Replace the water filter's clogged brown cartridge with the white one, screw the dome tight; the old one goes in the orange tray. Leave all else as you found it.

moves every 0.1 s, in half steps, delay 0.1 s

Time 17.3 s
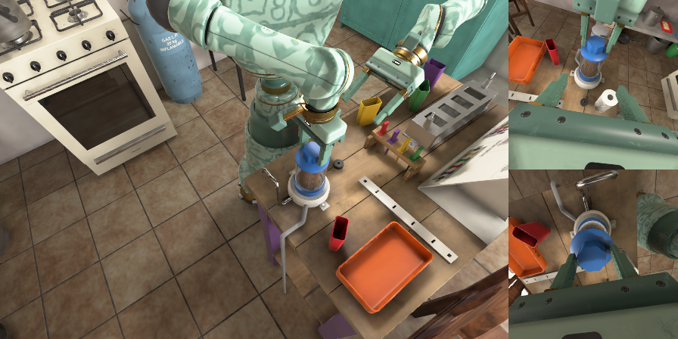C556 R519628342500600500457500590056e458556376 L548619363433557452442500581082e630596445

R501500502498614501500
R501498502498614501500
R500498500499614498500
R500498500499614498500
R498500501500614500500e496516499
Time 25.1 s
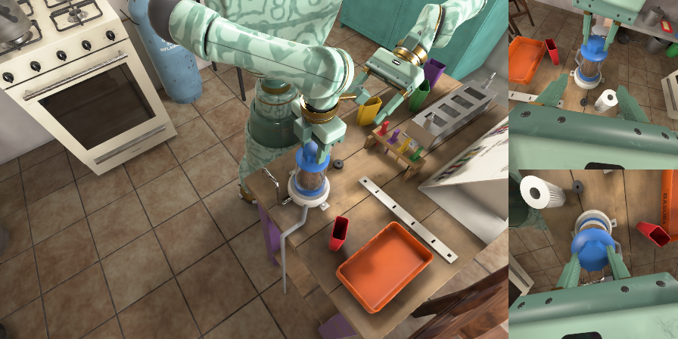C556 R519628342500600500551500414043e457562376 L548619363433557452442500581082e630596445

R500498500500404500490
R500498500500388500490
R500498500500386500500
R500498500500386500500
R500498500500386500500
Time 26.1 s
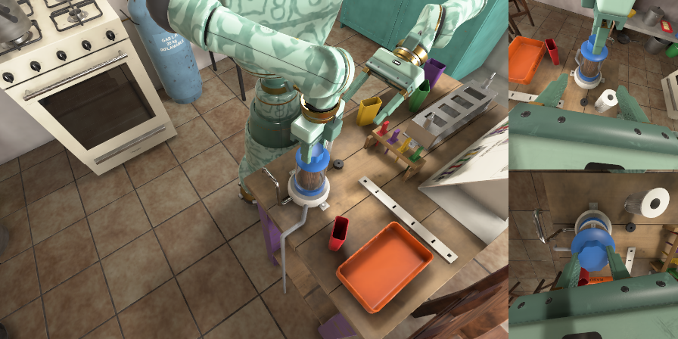C556 R519627341500600500562500579043e458556376 L548619363433557452442500581082e630596445

R498496501501388502500
R498496501501386502500
R498496501501386502500
R498496501501386502500
R498494501501386502500
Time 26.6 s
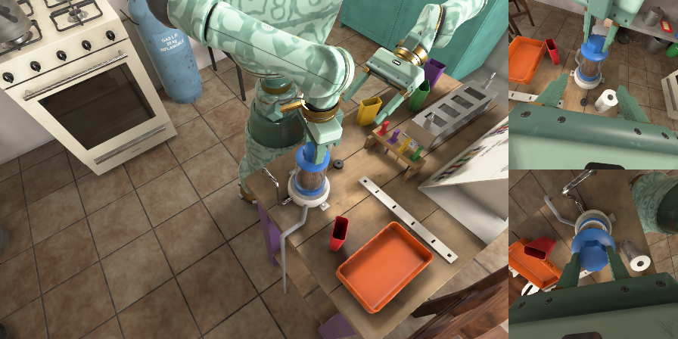C556 R519627342500600500463500593043e458554376 L548619363433557452442500581082e630596445

R498494501501388502500
R498494501501388502500
R497494499501386502500
R497494499501384502500
R497494499501386502500
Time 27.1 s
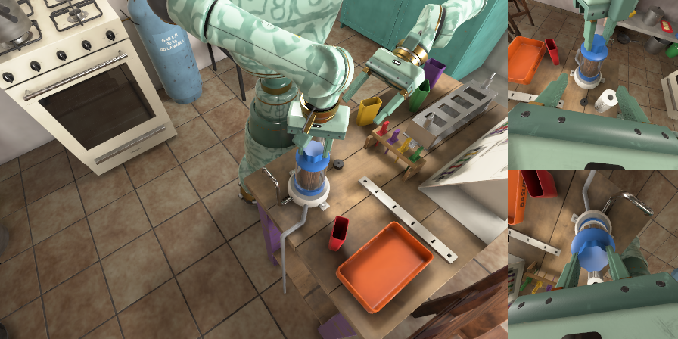C556 R519627342501600500401501515043e459552376 L548619363433557452442500581082e630596445

R499494498499396503500
R499494498499434503500
R499494498499474503500
hold
hold
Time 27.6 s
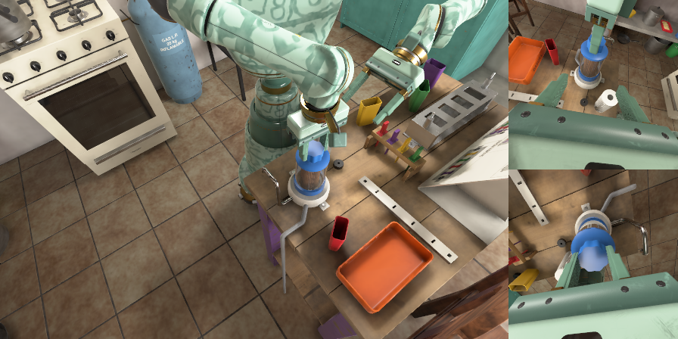C556 R519627342501600500411501455042e459552376 L548619363433557452442500581082e630596445

R500500500500500500500
hold
hold
hold
R500500500500500500500
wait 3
R500498500500504500513
R500496500498516501500
R498496501499532503500
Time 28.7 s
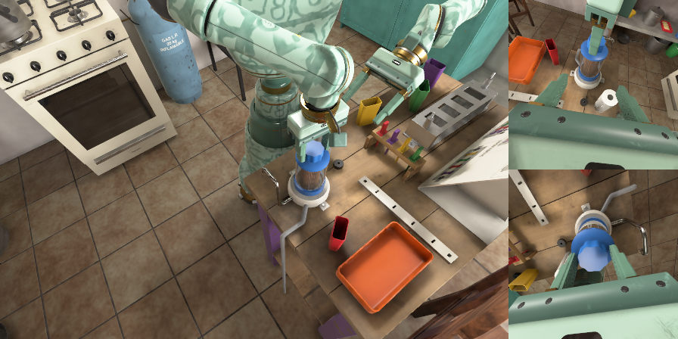C556 R519627341501600500410500456055e459552376 L548619363433557452442500581082e630596445

R498496501501564502500
R500498500500596500500
R501500502499610498500
R499500503499614498500
R499500503500614500500
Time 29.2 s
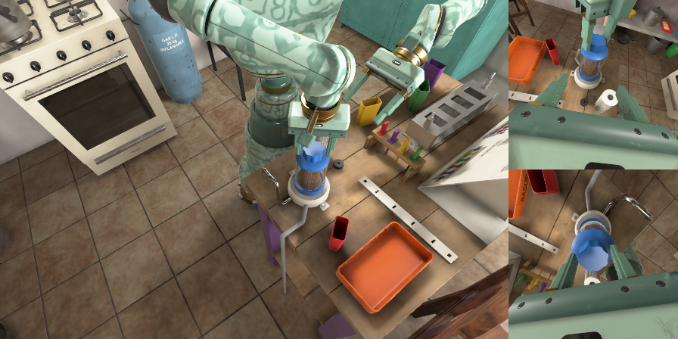C556 R519626341500600500404500528055e459552376 L548619363433557452442500581082e630596445

R501500502500614500500
R501500502500614500500
R498500501500614500500
R498500501498614501500
R500500500498614501500
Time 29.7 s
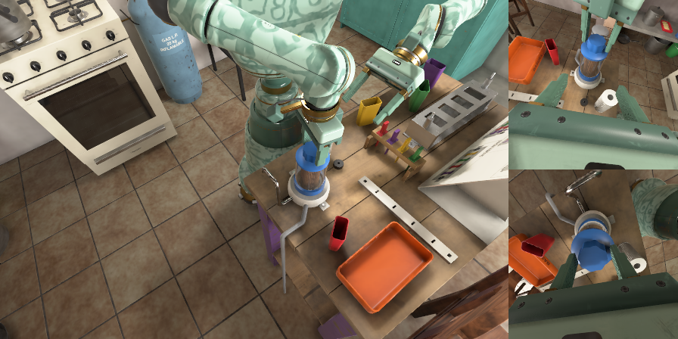C556 R519627342500600501477499597055e459553376 L548619363433557452442500581082e630596445

R501500502500614500500
R501500502499614498500
R500500500498614501500
R498500501498612501500
R501498502500612500500
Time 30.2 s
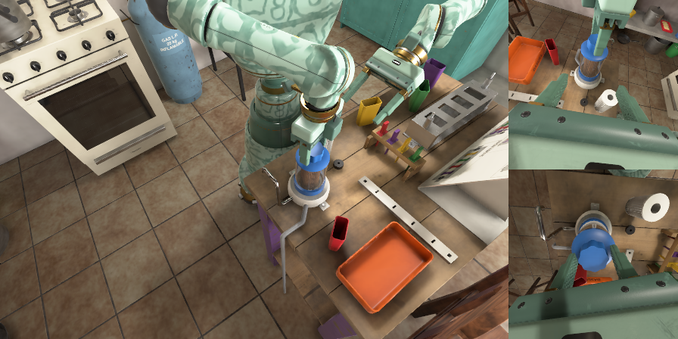C556 R519627342500600500573500569055e458554376 L548619363433557452442500581082e630596445

R501498502500614500500
R500500500500614500500
R498500501498614501500
R498500501498614501500
R501500502500604500460
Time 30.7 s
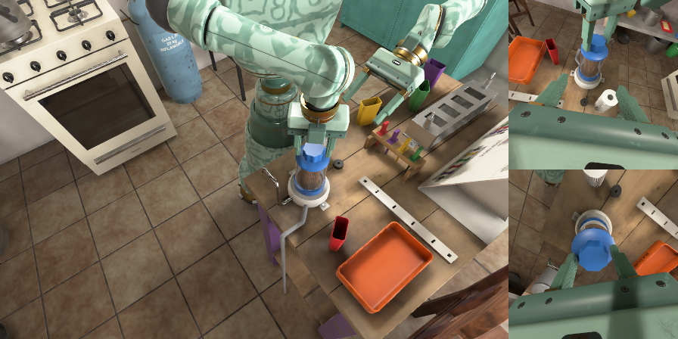C556 R519627342500600500596500472055e458556376 L548619363433557452442500581082e630596445

R500500500500554500460
R500498500500496500460
R498498501500442500490
R498498501500408500490
R499498503500394500490
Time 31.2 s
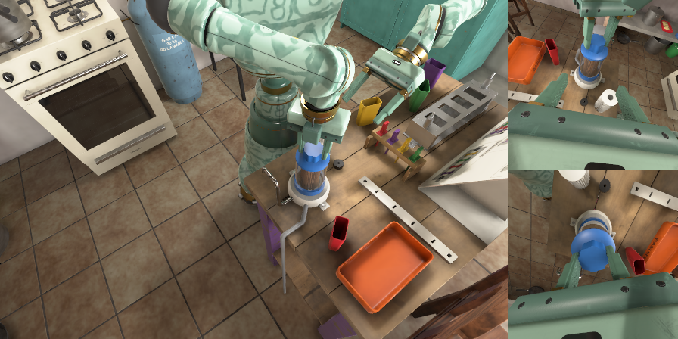C556 R519627342500600500593500464042e458557376 L548619363433557452442500581082e630596445

R499498503500392500500
R499498503500392500500
R499496503500392500500
R499496503500392500500
R499496503500392500500
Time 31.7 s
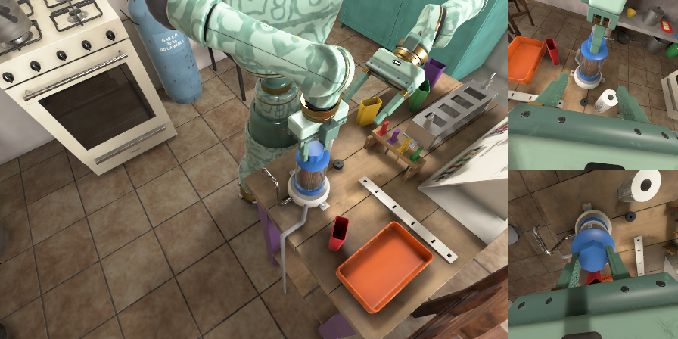C556 R519627342500600500581500559042e458554376 L548619363433557452442500581082e630596445

R499496503500392500500
R499496503501392502500
R499496503501392502500
R499496503501392502500
R499494503501392502500
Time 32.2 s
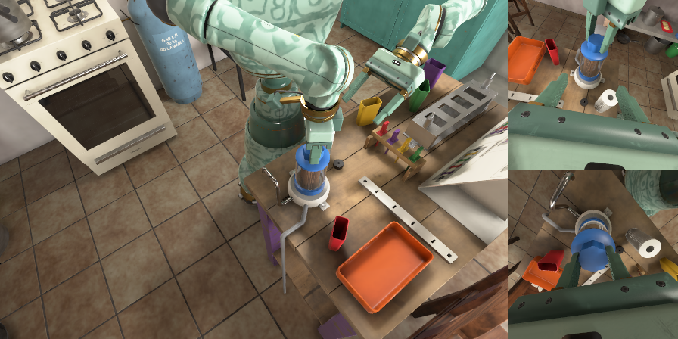C556 R519627342500600500495500600042e458553376 L548619363433557452442500581082e630596445

R499494503501392502500
R499494503501392502500
R499494503501392502500
R499494503501392502500
R499494503501392502500
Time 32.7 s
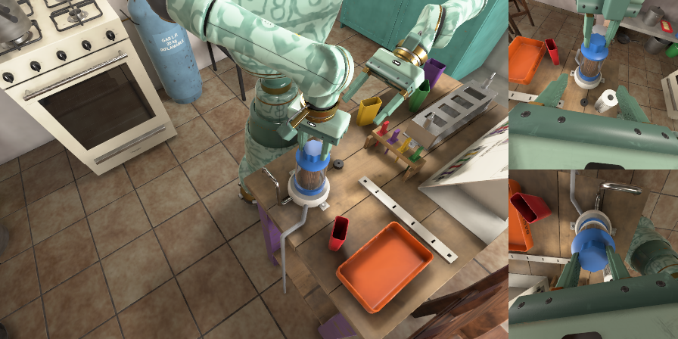C556 R519626342501600500414501551042e459551376 L548619363433557452442500581082e630596445

R497494503501392502500
R497492503499398503500
R499494503499434503500
R498496501
hold
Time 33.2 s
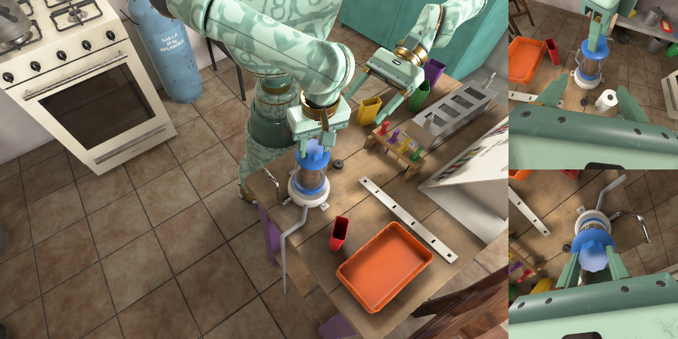C556 R519626342500600499403500475042e459550376 L548619363433557452442500581082e630596445

hold
R498486501
R498470501500500500500
R498450501
R500432500
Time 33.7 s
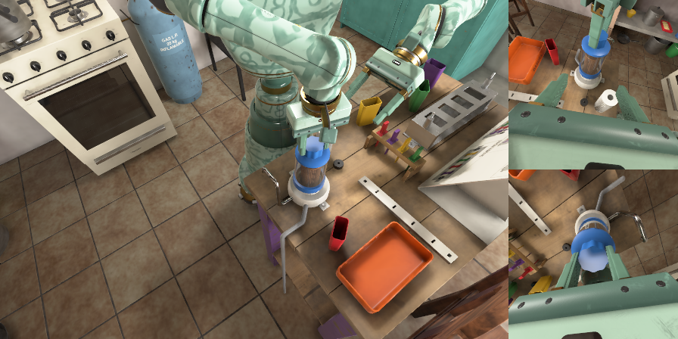C556 R519622342500600500403500475042e459548377 L548619363433557452442500581082e630596445

R500410500
R496398501
R479402507
R455420511 L497500499
R424452517 L481506487
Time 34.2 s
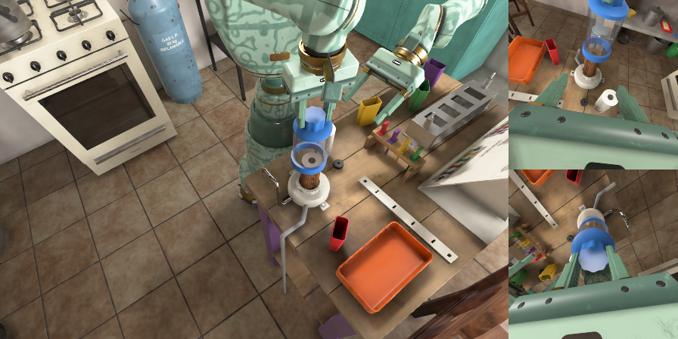C556 R516598342500600499403500475042e456535379 L548619363433557452442500581082e630596445

R400482523 L463516470
R391496526 L440526455
R394500525 L426532445
R414500521e418500513 L423540441
R440500516 L426544445
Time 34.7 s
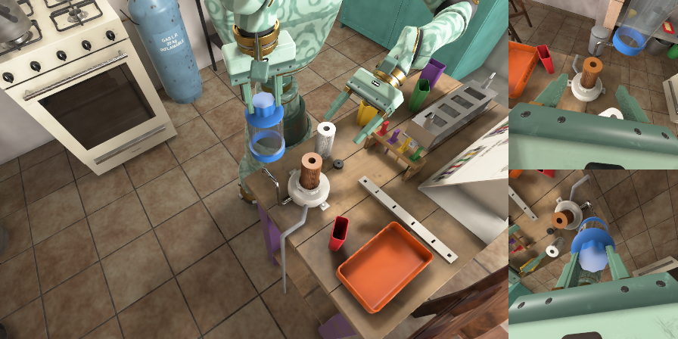C556 R491595349501600499403500475042e431527382 L534626353433557453442500582082e620605434

R469500508 L443538456
R489500504 L463528470
L482516485
hold
hold
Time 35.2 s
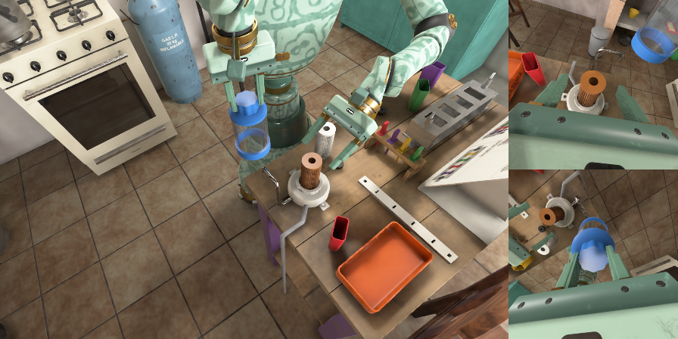C556 R486595350500600500403500475042e423528383 L523634344433557453442500581082e606612425

L499498503
L498500501
L496514499
L491528497500500500494
L480538492
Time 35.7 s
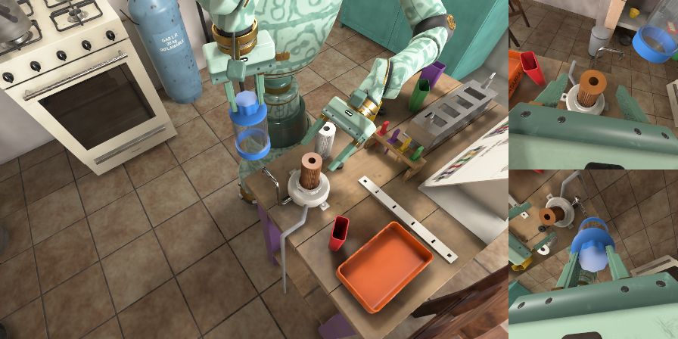C556 R485595350500600500403500475042e423528383 L522636344433557453442500581082e606612425

L476540485
L475532483
L480522486
L489512491
L495504497
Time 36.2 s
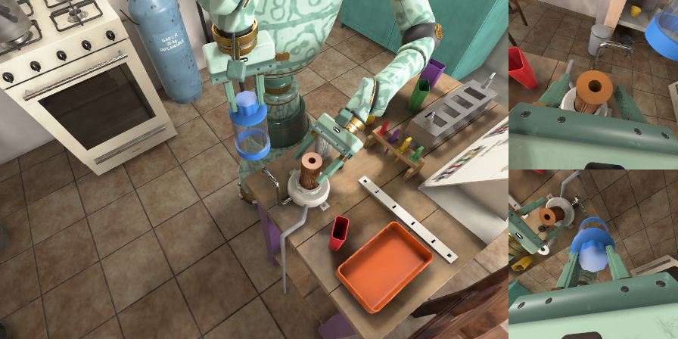C556 R485595350500600500403500475042e423528383 L517644340433557453442500582076e599616423

hold
hold
hold
L501498502500500500460
L501498502500500500460
L500500500500500500460
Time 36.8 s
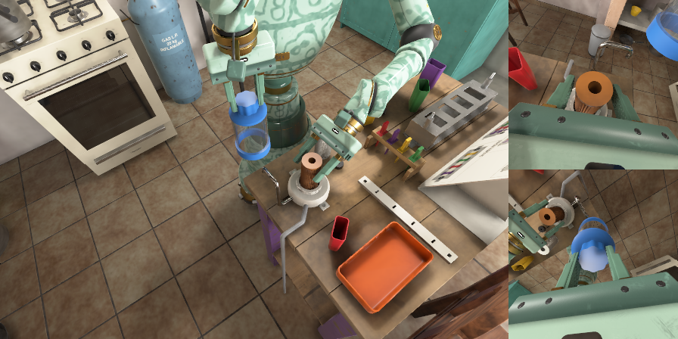C556 R485595350500600500403500475042e423528383 L516644340433557453442500581048e598616422

L500500500500500500490
L500500500500500500490
L500500500498500501490
hold
hold
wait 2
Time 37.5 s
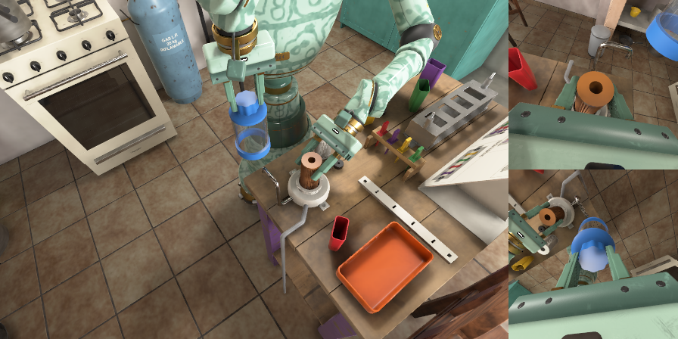C556 R485595350500600500403500475042e423528383 L516644340433557453442500581047e598616423

L501476502
L501450502
L508426497500498500500
L519422494500496500500
L551446476500488500500
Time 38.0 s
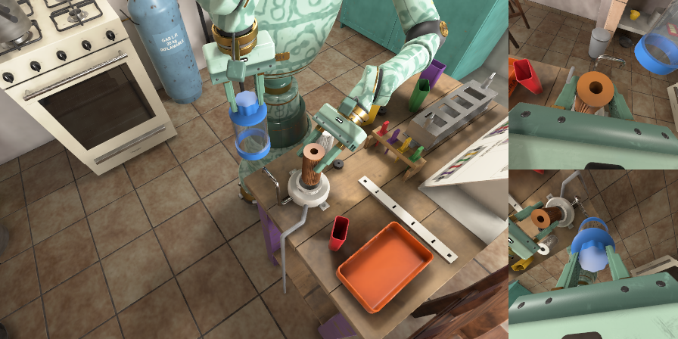C556 R485595350500600500403500475042e423528383 L517633340434557452441500581047e600613421

L581476453500480500500
L592492435500474500500
L588496424500472500500
L581498416500472500500
L576498411500474500500
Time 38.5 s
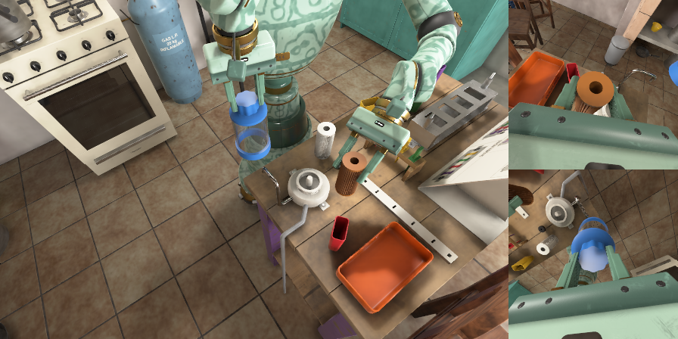C556 R486595350500600500403500475042e423528383 L538628324444557440426499567047e606608419

L572496408497474499500
L570498407497474499500
L568504407499474498500
L563514411500474500500
L547534432500480500500
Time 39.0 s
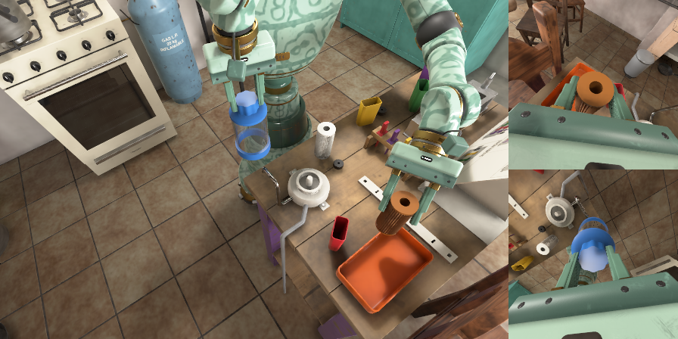C556 R486595350500600500403500475042e423528383 L556629300459557429413499549047e600603409

L531550456497486499500
L518554477
L508546491499496498500
L499528498
hold
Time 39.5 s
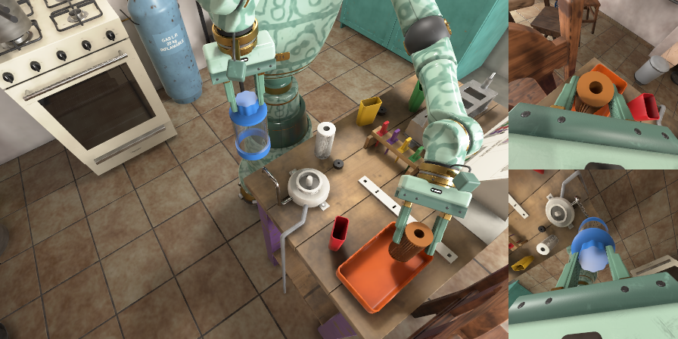C556 R486595350500600500403500475042e423528383 L562641291466557425409500541047e591602403

L499500503
hold
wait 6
L498504501
L498508501
L501510502
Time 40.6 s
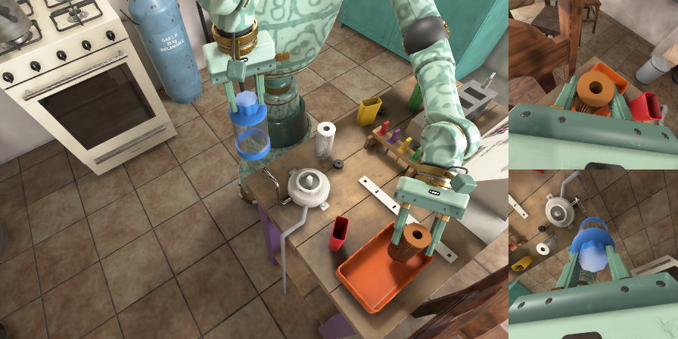C556 R485595350500600500403500475042e423528383 L562642291466557425409500541047e590603403

L501508502
L501508502
L501508502
L501510502
L500510500
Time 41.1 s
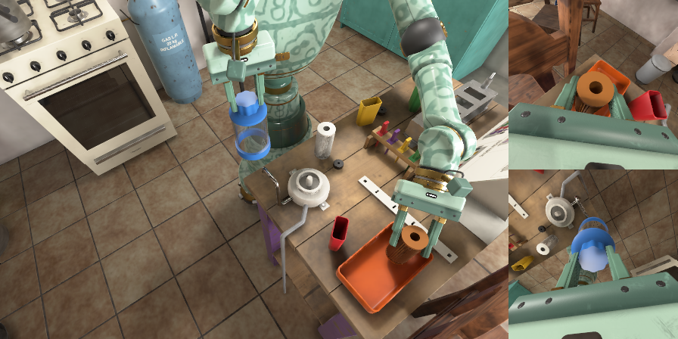C556 R485595350500600500403500475042e423528383 L562645291466557425409500541047e589603403

L500508500
L501508502
L499508503
L499510503
L500510500
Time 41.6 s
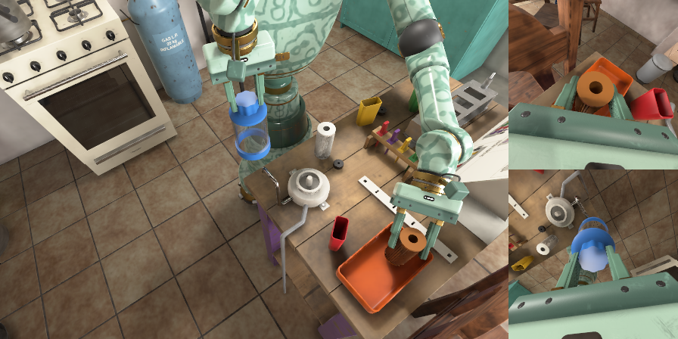C556 R485595350500600500403500475042e423528383 L562648291466557425409500541047e588604403

L500510500
L500508500
L501508502
L501508502
L501510502
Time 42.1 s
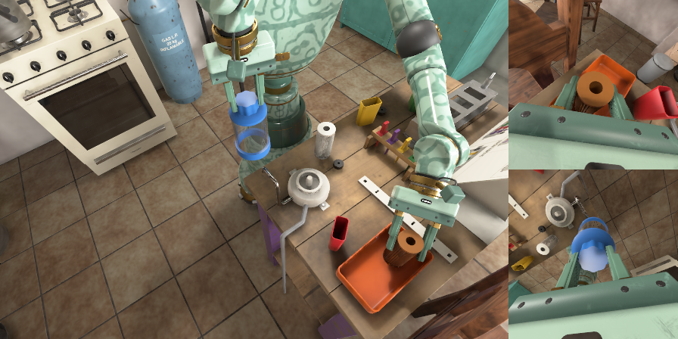C556 R485595350500600500403500475042e423528383 L562651291466557425409500541047e586604403

L501498502
hold
hold
hold
hold
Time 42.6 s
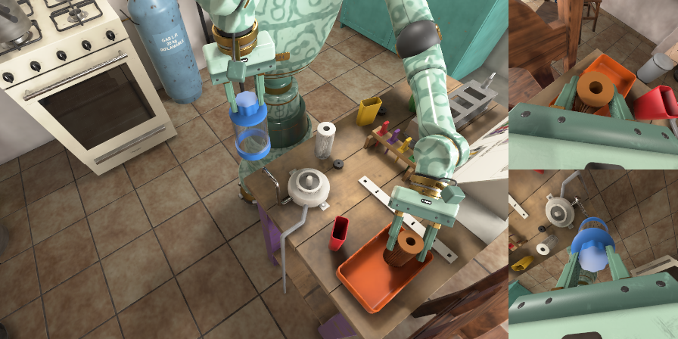C556 R486595350500600500403500475042e423528383 L562651291466557426409500541047e586604403

L498498501
L498498501500500500525
hold
hold
hold
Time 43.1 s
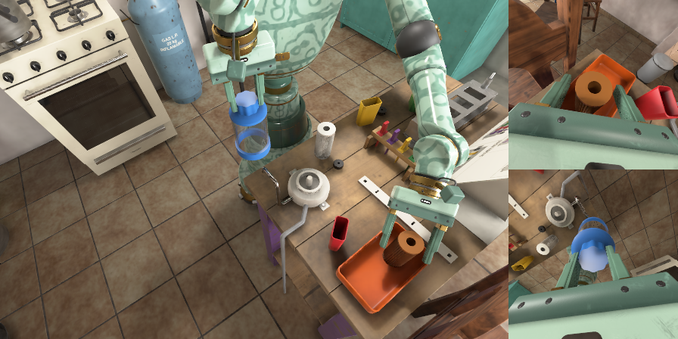C556 R485595350500600500403500475042e423528383 L562651291466557425409500541072e586604402

L501494504
L503474509
L506452519
L512430534500502500500
L513420551501506502500
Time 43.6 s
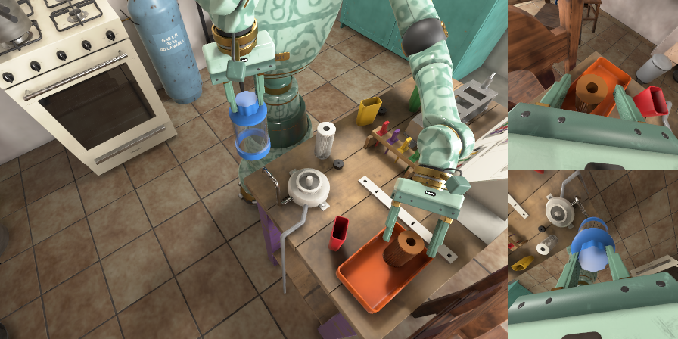C556 R485595350500600500403500475042e423528383 L563644294466557425409500541072e591604405

L514442578501512502500
L512472597500518500500
L508492611500522500500
L504500613500524500500
L500504612501526502500
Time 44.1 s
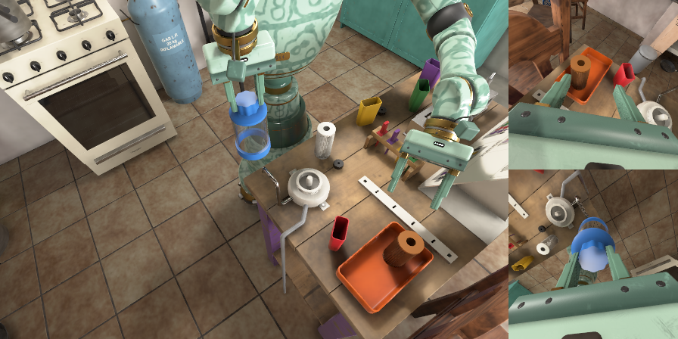C556 R486595350500600500403500475042e423528383 L567634316457557430415500552072e611605421

L494504614501528502500
L488504614500530500500
L479506613500530500510
L468510612501534502500e531482561
L461510608501536502500e524484551
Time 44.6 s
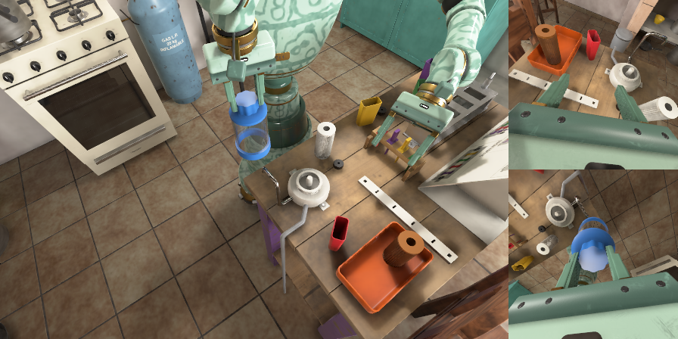C556 R486595350500600500403500475042e423528383 L564635346441557443430500572082e626601441

L448512602500538500500
L437514593500540500500
L428514579500540500500
L424514564500536500500
L433512546503528501500
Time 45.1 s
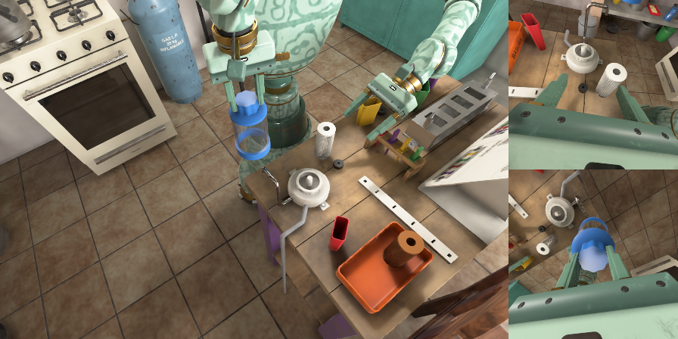C556 R485595350500600500403500475042e423528383 L549639370426557465458500591082e629599449

L451508529503520501500
L475502515500512500500
L491500505
hold
hold
L489512498
